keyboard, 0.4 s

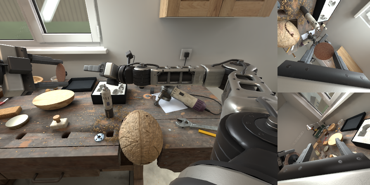R -178 179 454, -91 8 40, 37 59 72, 76. L -242 139 338, 55 35 76, -30 -77 57, 61. Camera 443, 0 52 85, 100 0 0

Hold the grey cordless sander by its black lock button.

R> d7 f24 w9 i13 e23 l15 L> a47 r10 s8 k31 q24 l10 x5
